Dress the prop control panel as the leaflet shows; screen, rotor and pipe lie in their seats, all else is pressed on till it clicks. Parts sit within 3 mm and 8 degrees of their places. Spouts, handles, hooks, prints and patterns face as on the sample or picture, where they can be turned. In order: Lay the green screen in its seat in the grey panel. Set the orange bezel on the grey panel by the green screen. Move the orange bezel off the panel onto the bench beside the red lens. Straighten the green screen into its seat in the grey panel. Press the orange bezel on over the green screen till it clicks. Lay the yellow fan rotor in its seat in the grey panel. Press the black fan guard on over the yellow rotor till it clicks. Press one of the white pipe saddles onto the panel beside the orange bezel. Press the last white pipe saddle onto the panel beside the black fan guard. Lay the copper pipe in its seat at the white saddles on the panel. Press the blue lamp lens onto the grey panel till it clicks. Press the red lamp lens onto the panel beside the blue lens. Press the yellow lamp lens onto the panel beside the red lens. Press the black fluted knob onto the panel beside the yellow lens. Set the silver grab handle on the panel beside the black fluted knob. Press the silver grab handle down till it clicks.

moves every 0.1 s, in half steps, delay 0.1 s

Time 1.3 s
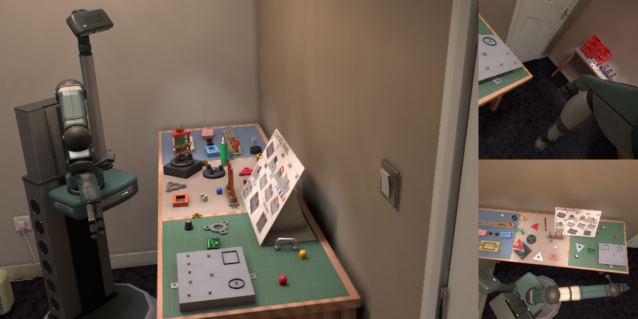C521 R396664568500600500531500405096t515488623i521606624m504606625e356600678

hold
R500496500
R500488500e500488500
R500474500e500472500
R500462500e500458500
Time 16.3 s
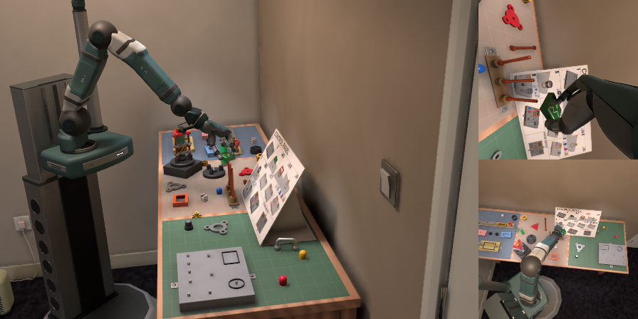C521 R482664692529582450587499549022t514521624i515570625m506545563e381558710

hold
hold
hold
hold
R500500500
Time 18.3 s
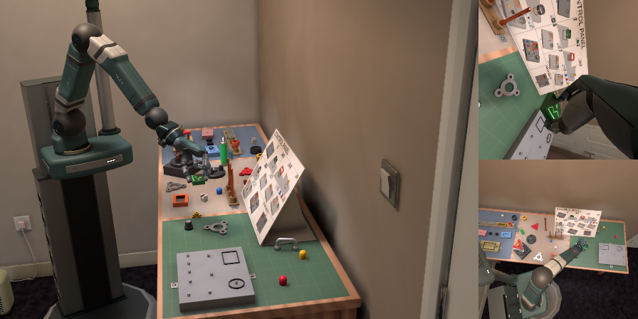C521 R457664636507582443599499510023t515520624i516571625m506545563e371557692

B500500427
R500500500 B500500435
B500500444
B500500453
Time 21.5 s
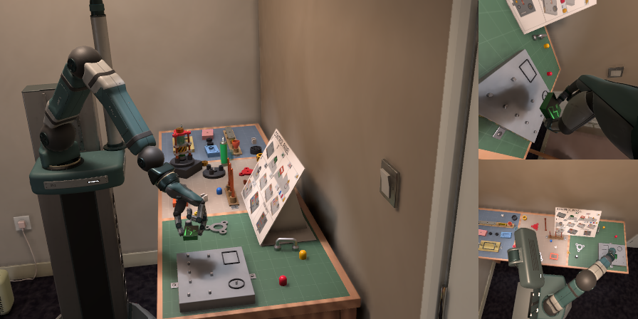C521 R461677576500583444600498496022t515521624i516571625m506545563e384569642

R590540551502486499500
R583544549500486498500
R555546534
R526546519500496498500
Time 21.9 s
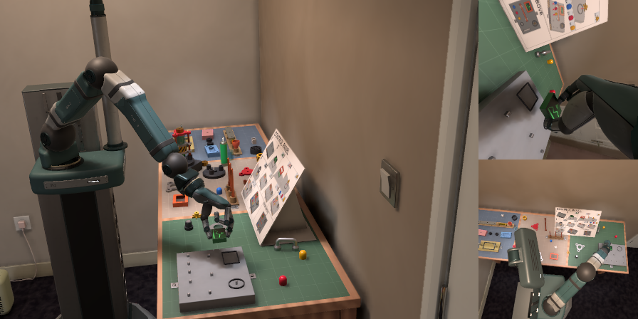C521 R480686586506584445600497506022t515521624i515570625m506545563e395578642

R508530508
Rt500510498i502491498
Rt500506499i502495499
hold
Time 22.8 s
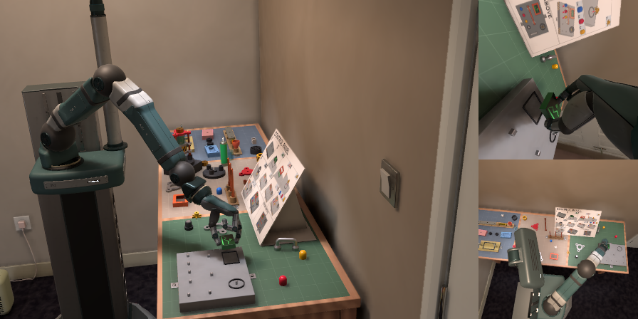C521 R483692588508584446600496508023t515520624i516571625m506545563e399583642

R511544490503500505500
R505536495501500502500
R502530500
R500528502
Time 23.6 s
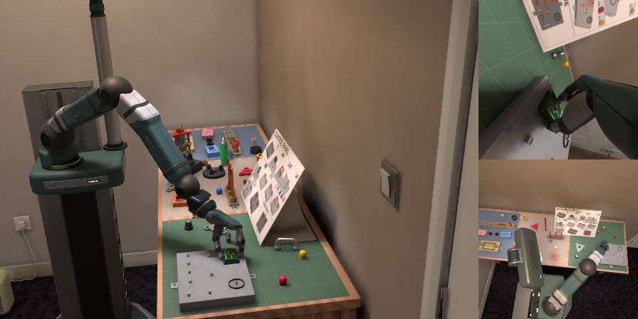C521 R485703587505585447600499508023t514520624i516571625m506545563e404591639

Rt501511498i501489497
Rt501513498i501487497
Rt502515497i502486497
Ri502485497
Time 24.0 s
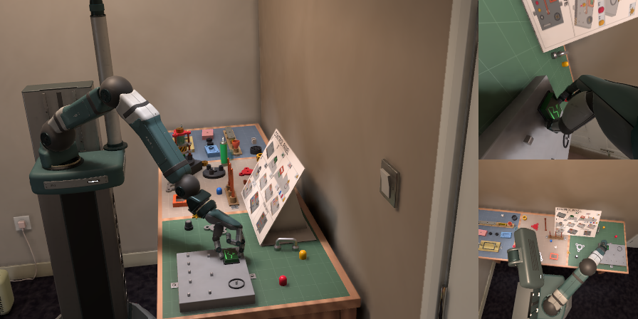C521 R485703587505585447600499508022t514521624i515571625m506545563e404591639

Rt502516497
Ri502484496
Rt501512498i501488498
Rt500504499i500496499
Rt500499500i500501500
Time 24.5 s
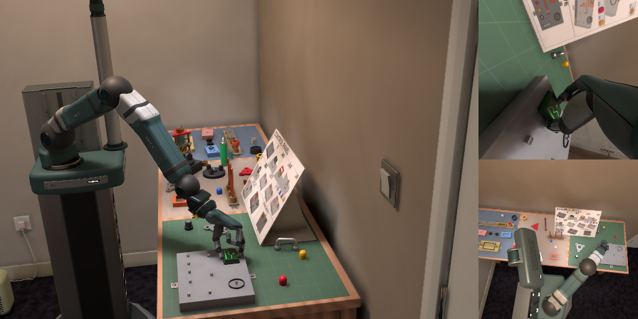C521 R485703587505585447600499508022t514521624i515571625m506545563e404591639

Rt500497500i500503500
Rt500495500i500505500
Rt501494500i500507500m500499505
Rt502494500i501507500m500498507
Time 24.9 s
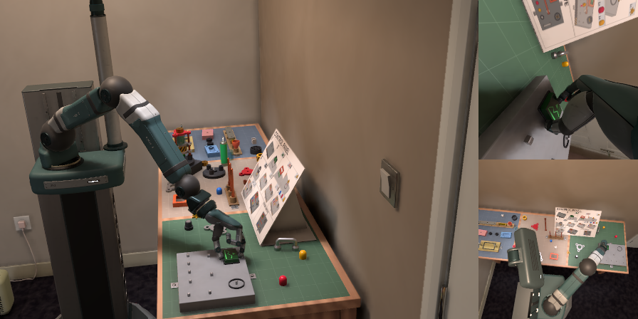C521 R485703587505585447600499508027t514518624i515574625m506545563e404591639

Rt502495500i501506500m500498508
Rm500500506
Rt502497500i500503500m500501504
Rt502498501
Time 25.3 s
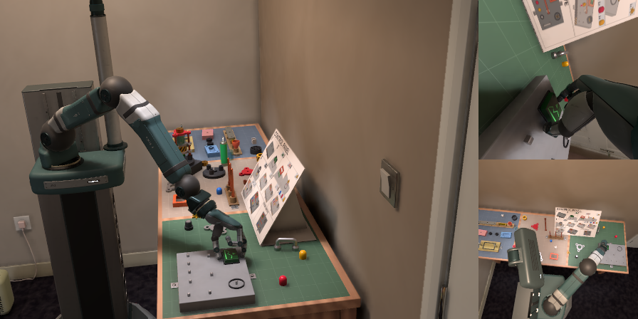C521 R485703587505585447600499508033t514513624i515580625m506543572e404591639

Rt502500501m500500502
Rt501505500i500495500m500500501
R500500500t502511499i501489499m500500497
R500480500t502517498i501483498m500500497
R499456504
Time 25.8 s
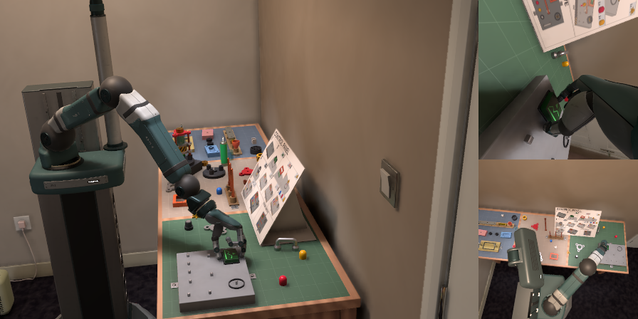C521 R485703587504585447600500508029t514516624i515577625m506543574e403591639

R493428511502500500500t500504499i500497500
R484416523504502501500t500493500i500507501m500500502
R471426542508504500500t500486501i500513501m500500503
R457446557510504500500t500485501i500514501
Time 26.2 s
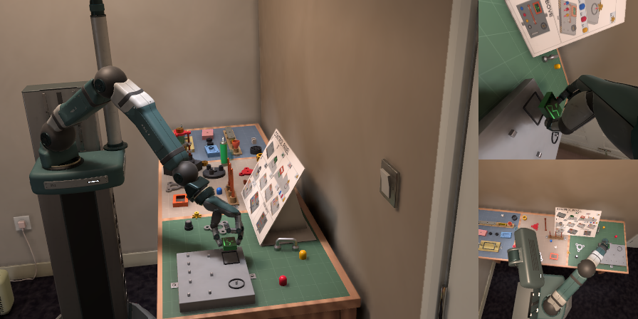C521 R484691589504585448600500507023t515521624i516574625m506543572e398582642

R457468555510504502500t500490500i500509500
R467480541508502502500t500496500
R482492522506502501500
hold
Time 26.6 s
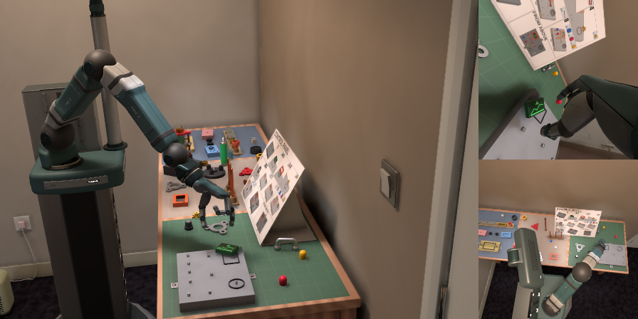C521 R476683599503589454600499505043t515507624i516587626m506543574e391572648

hold
hold
B497500500
B489500499
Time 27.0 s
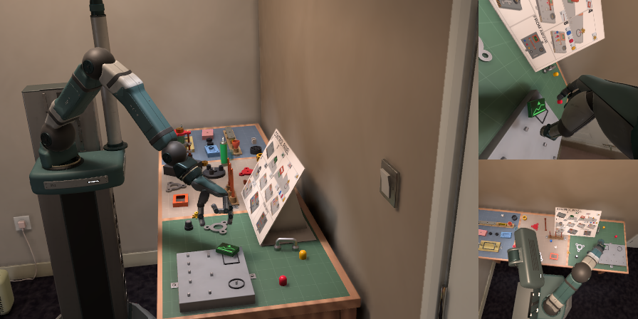C521 R475682600502589455600500505044t515506625i516587625m506543574e390571649

B478500498
B465500498
R497498503 B454500497
B445500496
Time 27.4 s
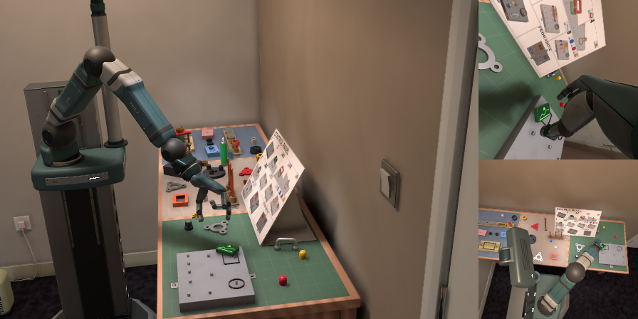C521 R473683610502589455600500504044t515506625i516587625m506543574e389571657

B439500495
R500500500 B434500495
B431500495
B431500495
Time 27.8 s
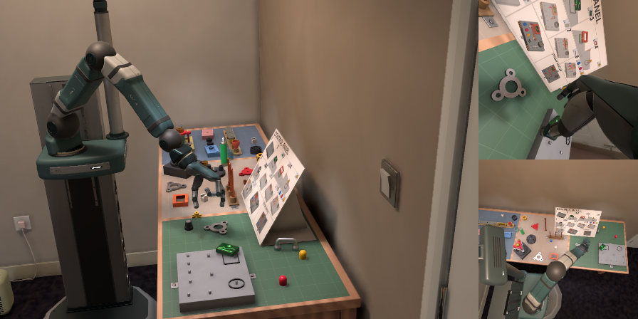C521 R467683634502589455600500503044t515506625i516587625m506543574e385571680

B433501495
B438501495
B445500497
B454500499
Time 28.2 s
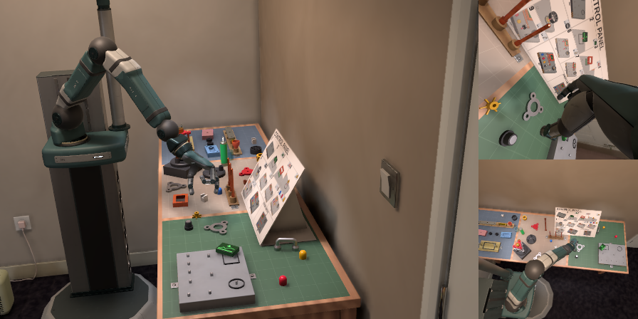C521 R462682658501589455600500501044t515506625i516587625m506543574e380571706

B464500498
B475500497
B487500499
hold
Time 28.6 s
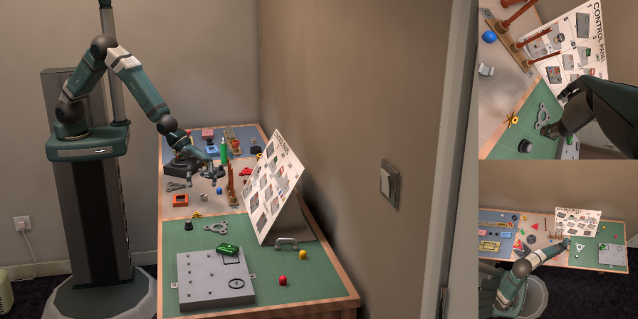C521 R460682671501589454600500501044t515506625i516587625m506543574e377571722

hold
hold
hold
hold
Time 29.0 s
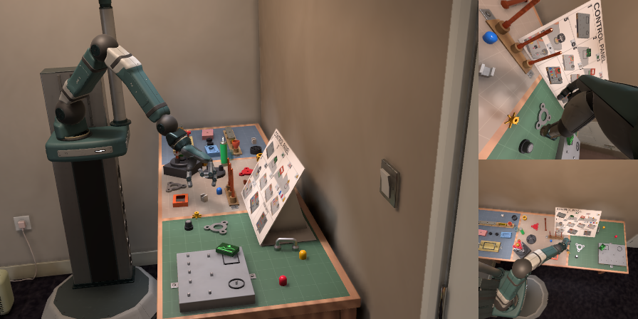C521 R460683671501589455600500501044t515506625i516587625m506543574e377571723

hold
R487504517500498500500
R472508538
R456514559502496500500
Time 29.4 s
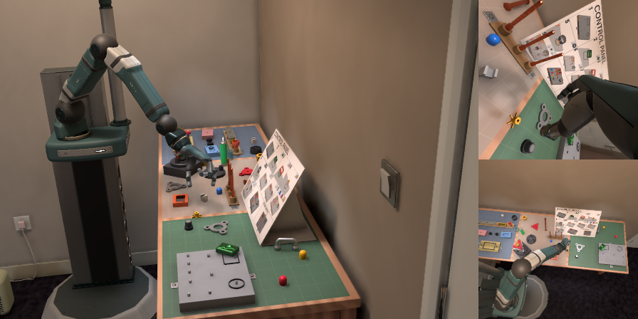C521 R458683674501589455600500502044t515506625i516587625m506543574e377571723

R448518570502494500500
R440522576502492500500
R438522577502492500500
R437526573502494500500
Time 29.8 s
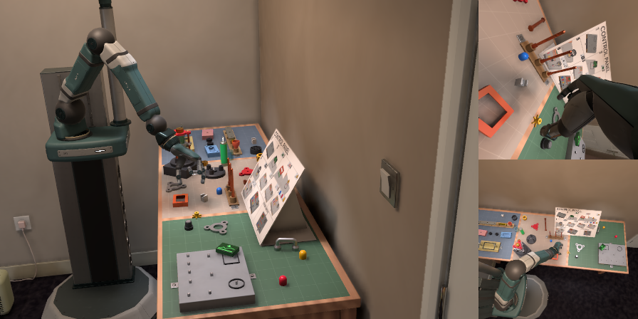C521 R447687688503589455600500506044t515506625i516587625m506543574e373566728

R441532566502494500500
R461540542
R483542520
R496530507
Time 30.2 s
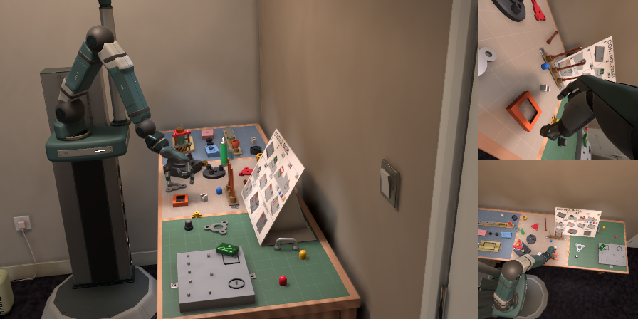C521 R437694699505590456600499509044t515506625i516587625m506543574e372564731

R500512502
hold
hold
hold
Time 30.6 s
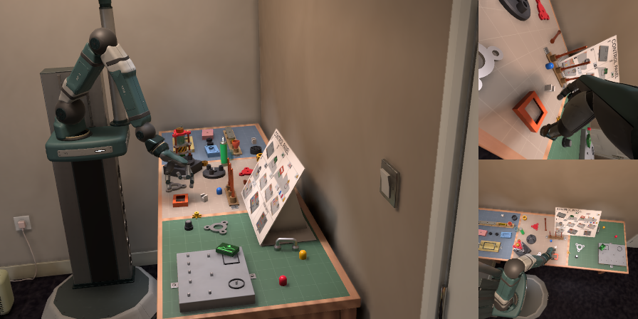C521 R437696699504590456600500509044t515506625i516587625m506543574e375566730

hold
hold
R498520501
R496542501
R498552501
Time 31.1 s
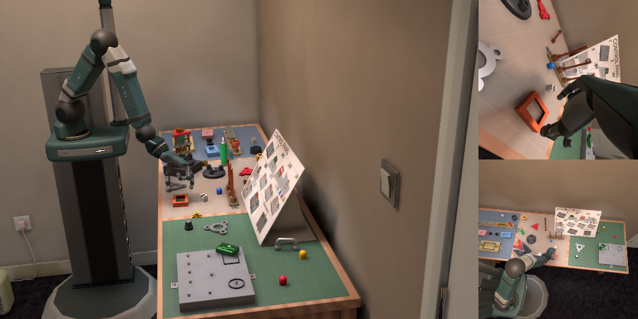C521 R436699699504590456600500509044t515506625i516587625m506543574e376567730

R498548500
R498540501
R498532500
R500520500
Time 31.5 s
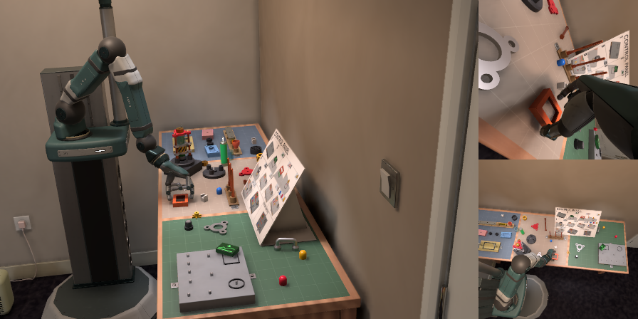C521 R436708699504590456600500509044t515506625i516587625m506543574e383574727

hold
R500500502
hold
Rt500504500i500495500
hold
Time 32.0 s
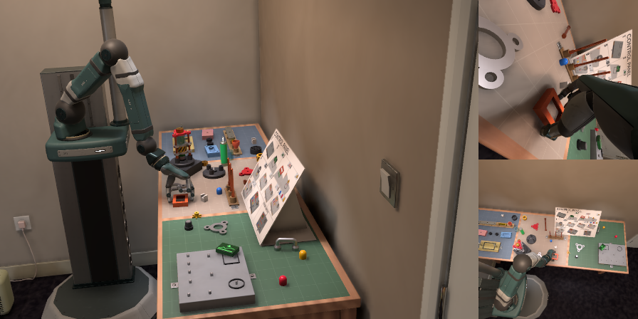C521 R436710699504590456600500509044t515506625i516587625m506543574e384576726

Rt500504500i500495500
Rt500503500i500495500
Rt500503500i500495500
Rt500503500i500495500
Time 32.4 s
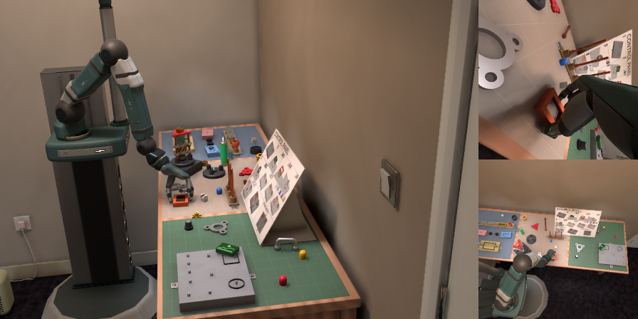C521 R436710699504590456600500509036t515511625i516581625m506543574e384576726

Rt500500499i500498500
Rt500506499i500494499m500500498
Rt501511499i501489499m500500497
Rt501513499i501488498m500500497
Rt501515499i501486498m500500497
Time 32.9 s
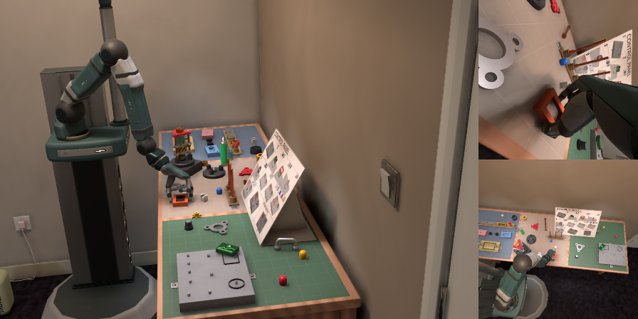C521 R436710699504590456600500509034t515512624i515578625m506543572e384576726

Rm500500497
Rm500500497
Rm500500497
hold
R500496500t501518497i502483497m500500497
R500478500t502529494i503473493
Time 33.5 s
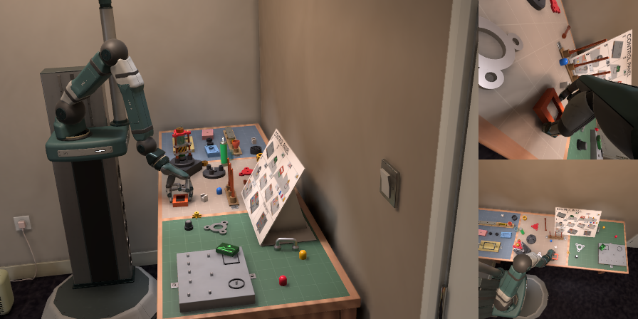C521 R436710699504590456600500509033t515512624i515578625m506543567e384576726

R500454500t502535491i504467490m500500497
R506428499t502536491i504465489m500501498
R513412497m500501498
R530410495500498500500m500501499
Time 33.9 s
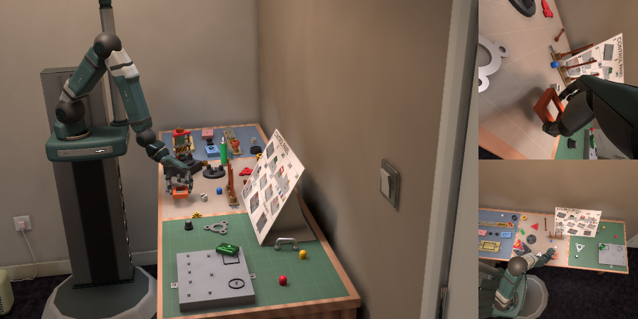C521 R437699699505590456600500509032t515513624i516577625m506544564e379570729

R543418492
R546438491
R537458493502500499500
R521480497
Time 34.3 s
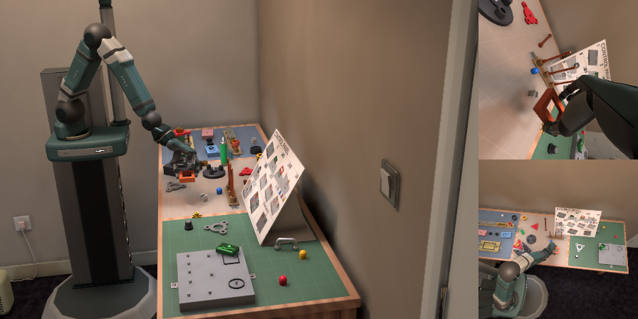C521 R445684698505590457599500511033t515513624i516577625m506545563e369562733

hold
hold
R500500500
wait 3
B502500500
B508500500
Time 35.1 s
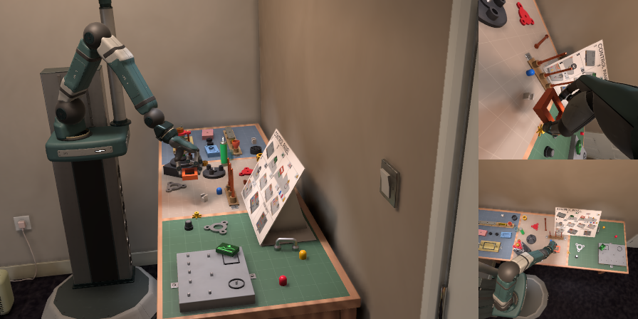C521 R447683698505590457599499510033t515513624i516577625m506545563e369562734

B518500500
B528500500
B538500500
B546500501
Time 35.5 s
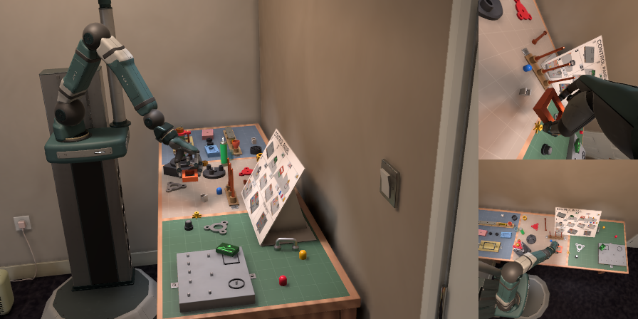C521 R448683691505590457599499510033t515513624i516577625m506545563e370562728

B553500501
B559500501
B565500501
Rt504535491 B569500501
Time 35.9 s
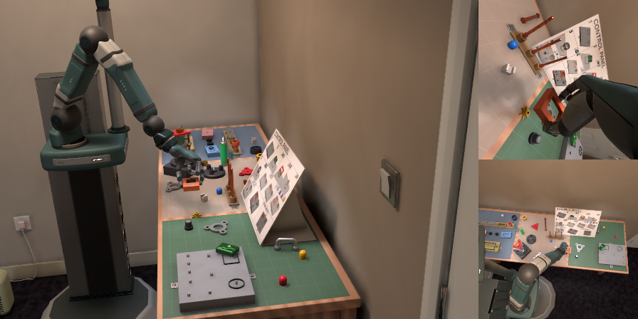C521 R451683671506590457599499510033t515513624i516577625m506545563e373562707

B572500501
B573500500
B574500500
B571500500
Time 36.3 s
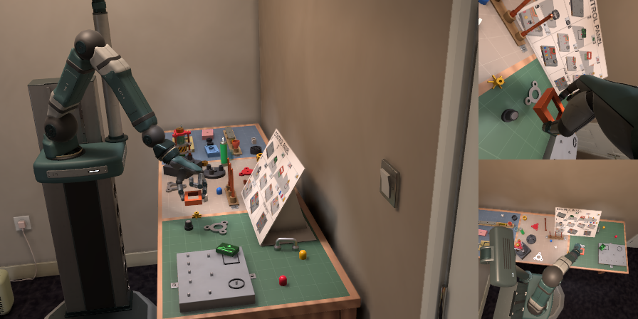C521 R455683642506590457599499511033t515513624i516577625m506545563e377562678

B569500501
B565500501
B560500501
B553500500
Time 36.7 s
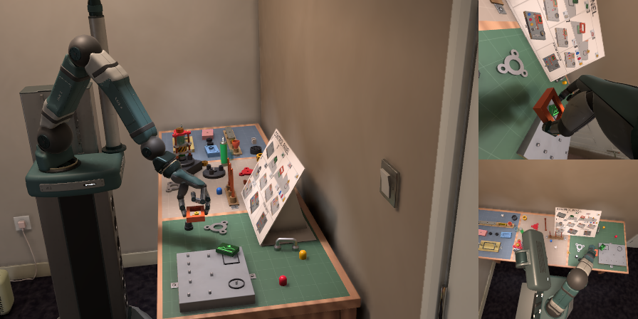C521 R459683614506590457599499511033t516513624i516577625m506545563e381562650

R500498502 B546500500
B537500500
B528500501
B519500500
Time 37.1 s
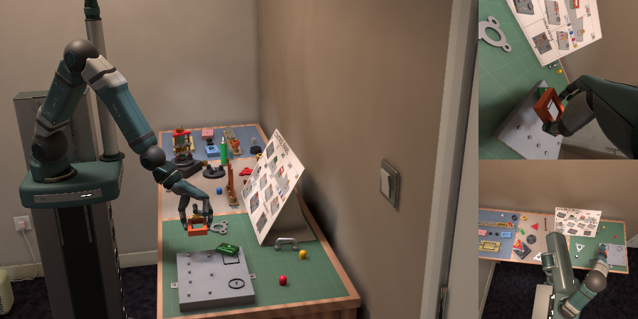C521 R462683594506590457599499511033t516513624i516577625m506545563e383562631

hold
hold
hold
hold
